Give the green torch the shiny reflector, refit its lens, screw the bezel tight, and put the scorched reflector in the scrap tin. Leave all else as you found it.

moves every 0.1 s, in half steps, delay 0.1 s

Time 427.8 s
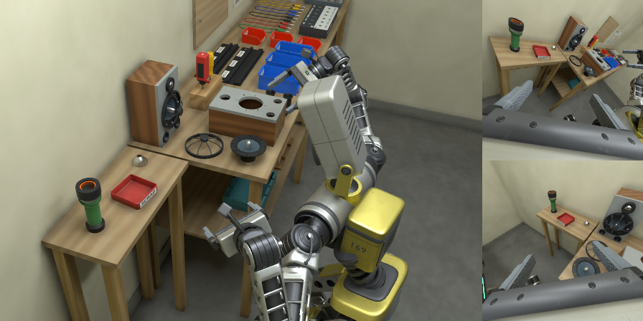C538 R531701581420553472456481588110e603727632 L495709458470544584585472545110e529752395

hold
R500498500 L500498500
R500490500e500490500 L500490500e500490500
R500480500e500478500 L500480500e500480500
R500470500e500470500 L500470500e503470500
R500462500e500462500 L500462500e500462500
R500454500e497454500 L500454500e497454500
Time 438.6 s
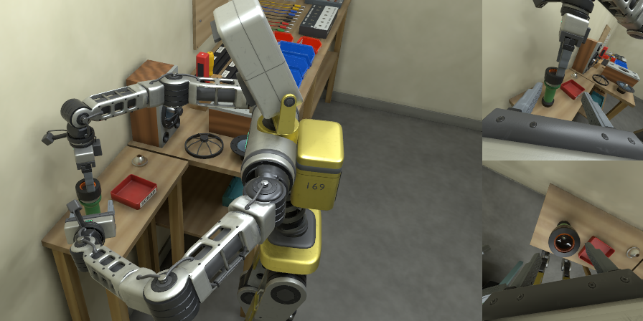C538 R398729511500600500468500595084e453681556 L407727483481525595598495521076e468688386

L466588552498508504500
L471590551500506503500
L474588548501506504500
L480568537501506504500
L488544525500506503500
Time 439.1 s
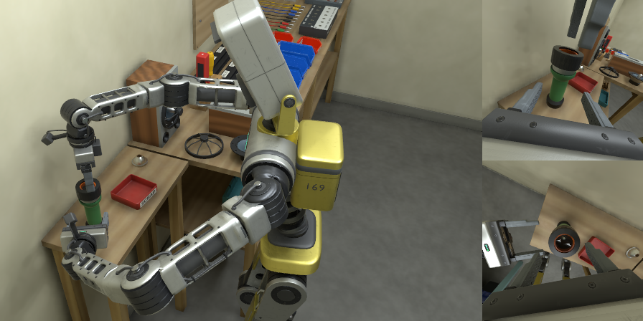C538 R398729511500600500467500595084e453681556 L398751497487524596599499514076e455704404

L494522511
hold
hold
hold
hold
R500500500500546500500 L499502514
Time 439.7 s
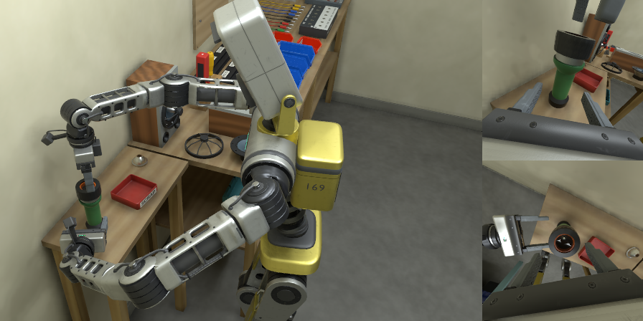C538 R398729511500600500467500595084e453681556 L396757500490524597599500511076e453709410

R500500500500592500500 L496506531
R500500500500608500500 L495508545
R500500500500608500500 L495510551
R500500500500610500500 L496508547
R500500500499610499500 L497506535e492504529
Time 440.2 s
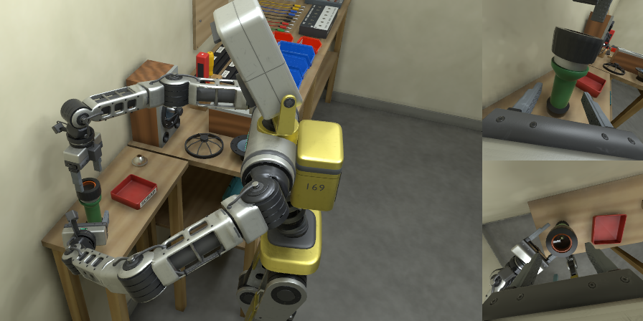C538 R398729511500600500539500592084e453681556 L396759509490524597599500511076e451711416

R500500500499610499500 L496504522e492498521
R500500500501610499500 L498504515500500500460
R500500500501608499500 L500502508500500500460
R500498500500608500500 L500498503500500500460
R500500500500610500500 L500498500500500500460
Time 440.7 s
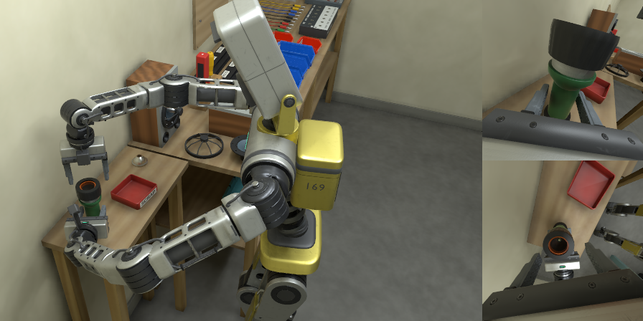C538 R398729511500600500599500515084e453682556 L395760515490524597599500511041e449712421

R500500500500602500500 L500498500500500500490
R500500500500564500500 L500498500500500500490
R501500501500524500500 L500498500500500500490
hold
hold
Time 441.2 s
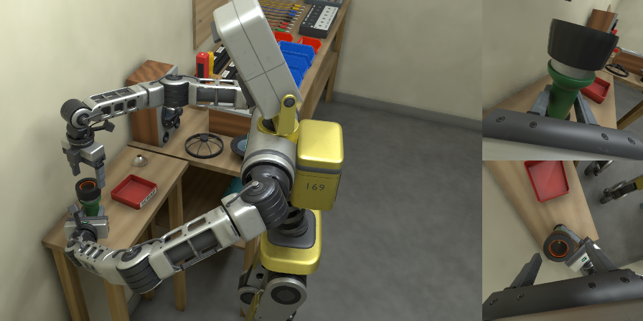C538 R398729511500600500585500448084e453682556 L395760515490524597599500511042e449712421

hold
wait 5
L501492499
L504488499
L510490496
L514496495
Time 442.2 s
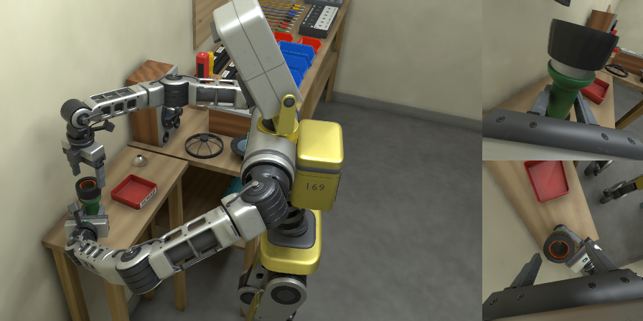C538 R398729511500600500586500448084e453682556 L395759515490524597599500511043e449711420

L513508494
L509514498
L504512499500500500460
L501512499499500501490
L501512499497500500490
L501512499497500500490
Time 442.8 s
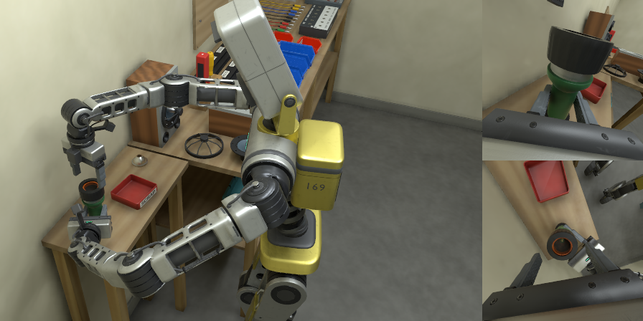C538 R398729511500600500586500448084e453682556 L397758514489523597599500511042e450711418

hold
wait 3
R499516501
R498534504
R498542504
R499538501
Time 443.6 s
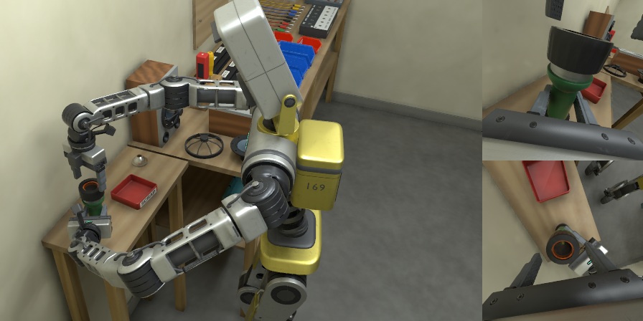C538 R398733511500600500586500448084e453684557 L397758514489523597599500511042e450711418

R499530499
R500522500
R500510500
hold
hold
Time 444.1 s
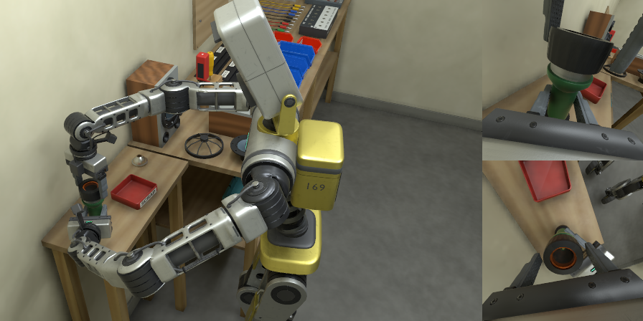C538 R398739511500600500586500448084e453687557 L397758514489523597599500511042e450711418

R500500500500500500460
R500500500500500500460
R499500501500500500460
R497500500500500500490
R497500500500476500490
R499500501500430500490
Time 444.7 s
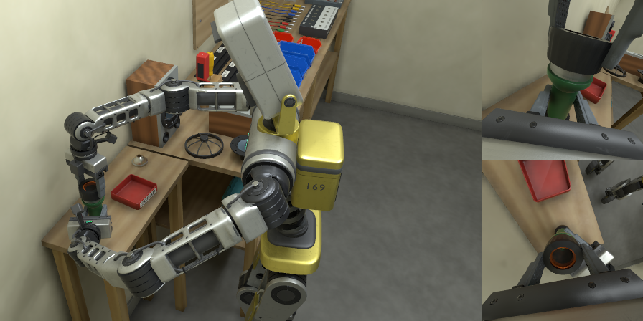C538 R398739511500600500586500448067e453687557 L397758514489523597599500511042e450711418

R499500501500422500500
R499500501500458500500
hold
hold
hold
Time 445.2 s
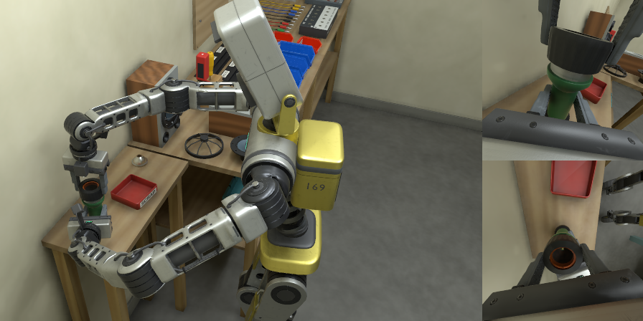C538 R398739511500600500599500488067e453687557 L397758514489523597599500511042e450711418

hold
R500500500500454500500
R500500500500408500500
R500500500500388500500
R500500500500388500500
R500500500500388500500
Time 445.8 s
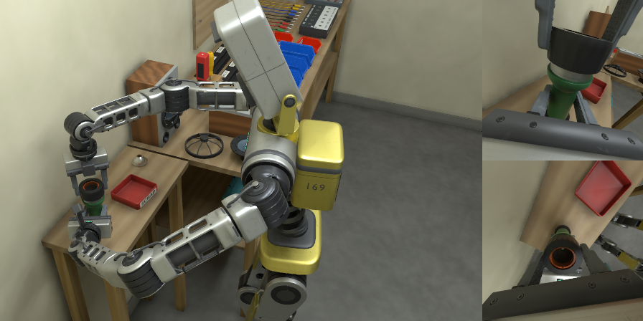C538 R398739511500600500587500550067e453686557 L397758514489523597599500511042e450711418

R500500500500388500500 L501512499499500499500
R500500500500386500500
R500500500500386500500
R500500500500388500500
R500500500500388500500
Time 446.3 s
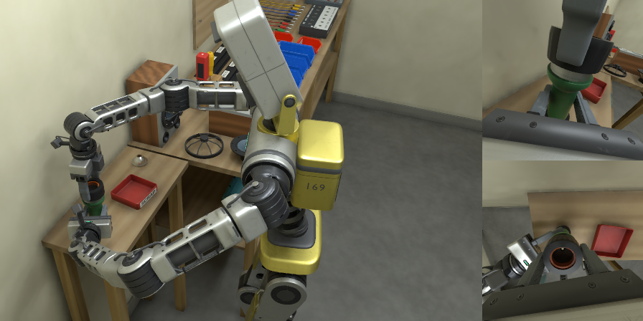C538 R398739511500600500500500600067e453686557 L397758514489523597599501511042e450711418

R500500503500388500500
R500500503500388500500
R500500503500388500500
R500500503500388500500
R500500503500388500500
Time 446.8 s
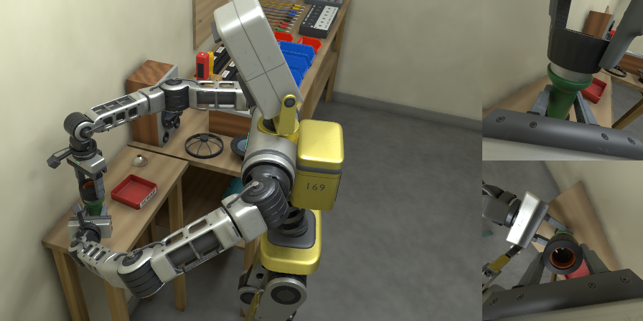C538 R398739511500600500409500542067e453685557 L397758514489523597599501511042e450711418

R500500503500386500500
R500500503500386500500
R497500503500388500500
R497500503500388500500
R497500503500388500500
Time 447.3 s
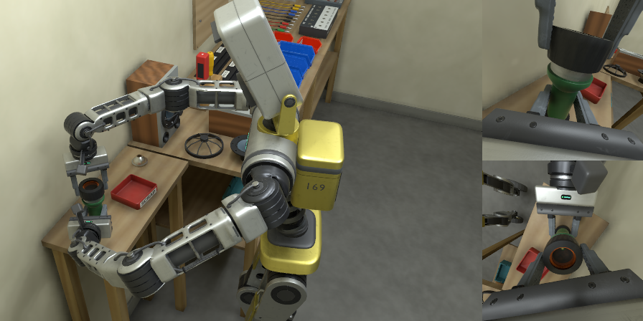C538 R398739511500600500413500451067e453685557 L397758514489523597599500511042e450711418

R497500503500388500500
R497500503500396500511
R497500503500434500500
hold
hold
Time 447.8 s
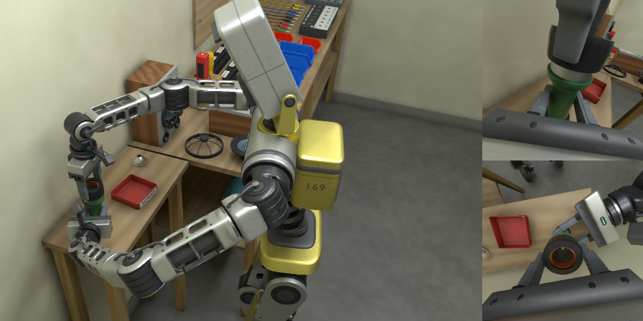C538 R398739511500600500476500403067e453685557 L397758514489523597599500511042e450711418

hold
hold
hold
hold
R500502500500508500500
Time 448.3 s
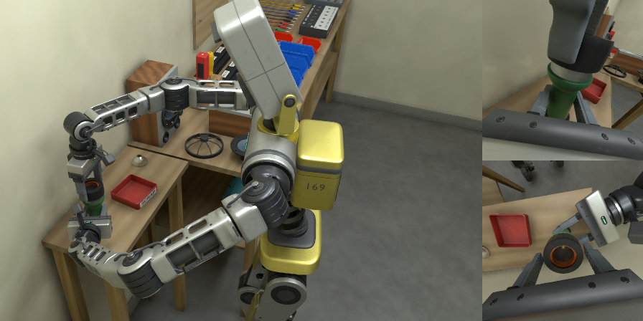C538 R397738511500600500476500403078e453685557 L397758514489523597599500511042e450712418

R500502500500546500500
R500502500500588500500
R500500500499608499500
R500500500499612499500
R499500501500612500500
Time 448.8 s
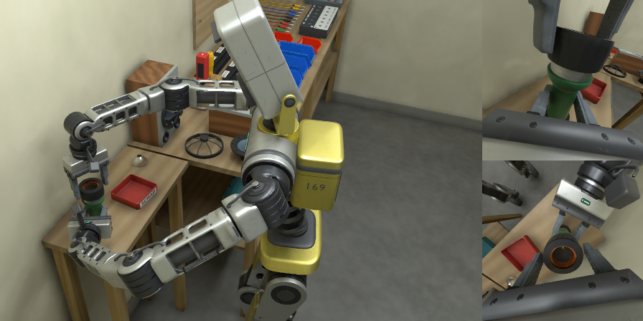C538 R398739511500600500423500437078e453685557 L397758514489523597599500511042e450712418

R499502499500612500500
R499500499500612500500
R500500500500612500500
R499500501500612500500
R499502501500612500500
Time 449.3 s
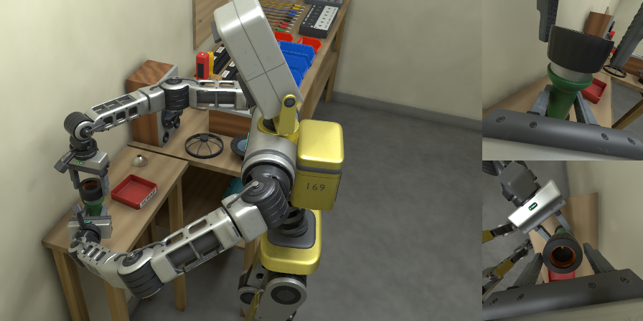C538 R398738511500600500410500545078e453685557 L397758514489523597599500511042e450712418

R499502499499612499500
R499500499499612499500
R500500500500614500500
R500500500501614499500e503508500
R499500501501612499500
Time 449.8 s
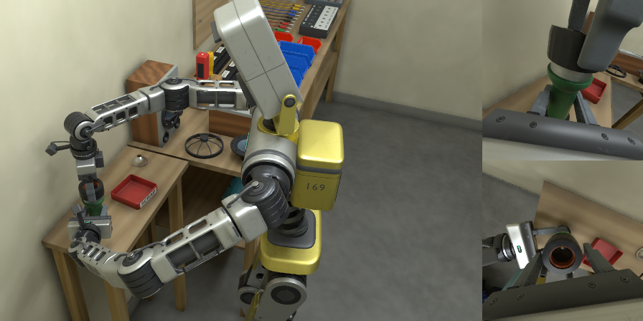C538 R398739511499600500484500599078e453685557 L397758514489523597599500511042e450712418

R499502501500612500500
R500500500500612500500
R500502500499612499500
R500502500499612499500
R499502501500612500500
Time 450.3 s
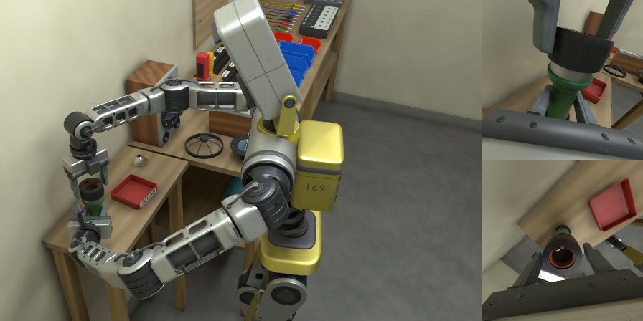C538 R398739511500600500577500564078e453686557 L397758514489523597599500511042e450712418

R500500500501612499500
R499500499501612499500
R499500499500612500500
R499500501500606500500
R500502503499568499500
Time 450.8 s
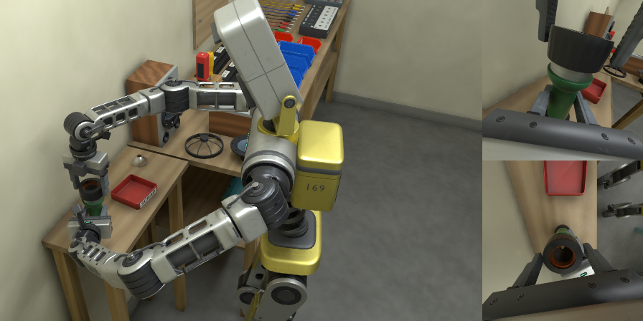C538 R398738511500600500594500466078e453686557 L397758514489523597599500511042e450712418

hold
hold
hold
R499500499500500500460
R497500500500500500460
R499500501500500500460
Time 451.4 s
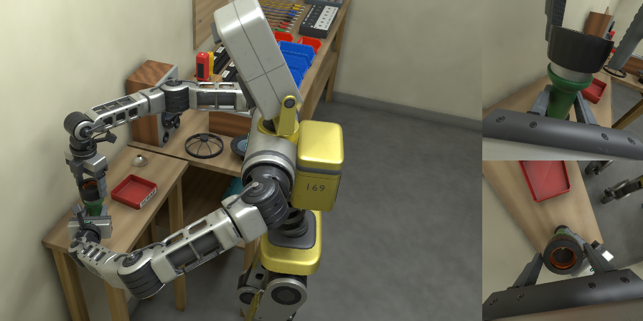C538 R398739511500600500586500448078e453687557 L397758514489523597599500511042e450712418

R499500501500500500490
R499500501501474501490
R499500501501430501490
R499500501500400500500
R499500501501390501500
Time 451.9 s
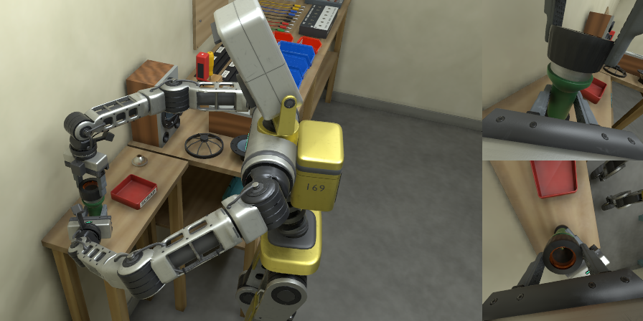C538 R398739511500600500595500470066e453686557 L397758514489523597599500511042e450712418

R499500501500388503500
R499500501499388501500
R497500500500388500500
R499500499501386501500
R500500500499386501500
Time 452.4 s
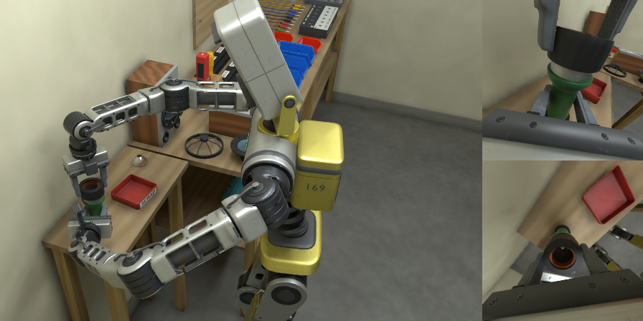C538 R398739511501600500575499566066e453686557 L397758514489523597599500511042e450712418

R499500501499388501500
R499500501499388501500
R500500500499388501500
R500500500499388501500
R500500500499386499500
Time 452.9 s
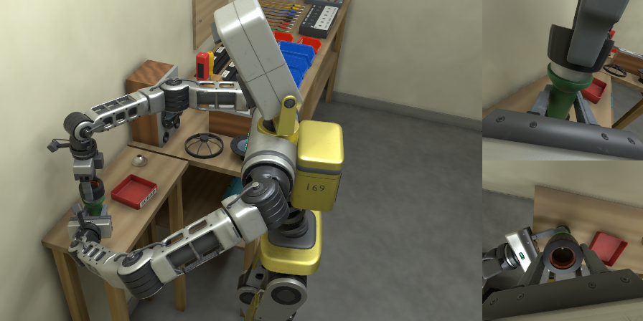C538 R398738511500600501480499598066e453685557 L397758514489523597599501511042e450712418

R499500501499386499500
R500500500499388499500
R500500500499388499500
R499500501499388499500
R499500501499388499500
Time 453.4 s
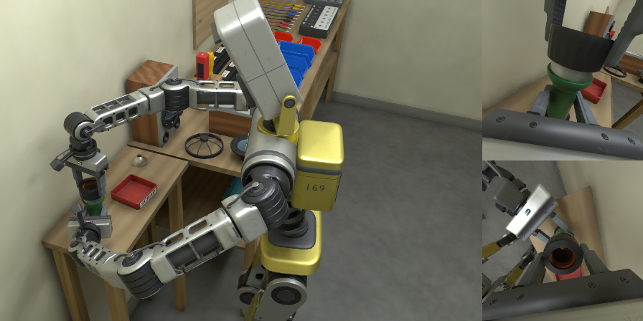C538 R398738511499600501405499532066e453685557 L397758514489523597599500511042e450712418

R500500503499388499500
R500500503500388500500
R499500501500388500500
R499500501501412499512
R499500501501456499500
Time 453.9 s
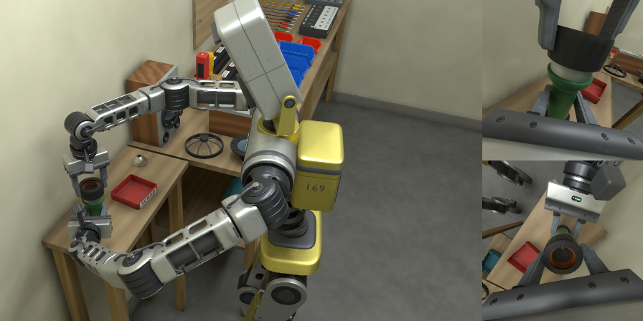C538 R398738511499600500425499434066e453685558 L397758514489523597599500511042e450712418

hold
hold
R500502500499526499500
R500502500499570499500
R499500501500602500500
